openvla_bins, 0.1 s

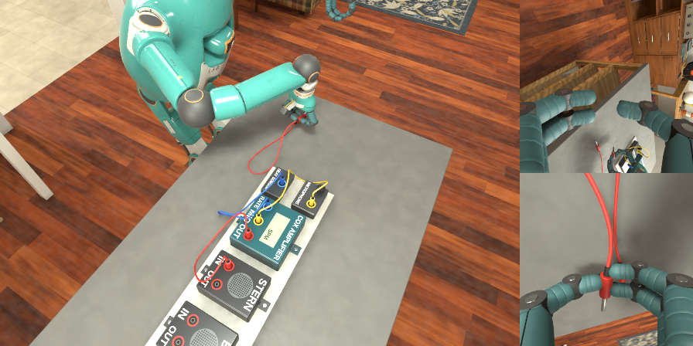R 127 -168 1111, 3 43 90, -71 -63 32, 5, tips 0 -12 129, 12 10 129, -12 10 130. L 296 -529 1194, 48 82 30, 41 9 -91, 21, tips 0 20 130, 12 -19 131, -12 -19 131. Base. Camera 849, 1 -59 -81

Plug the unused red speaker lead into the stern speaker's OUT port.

113 131 114 143 133 154 0 128 130 126 128 126 126 128 126 126 128 128 128 128 128 128 43 128 128 128 128 128 128 128 128 128 128 128 128
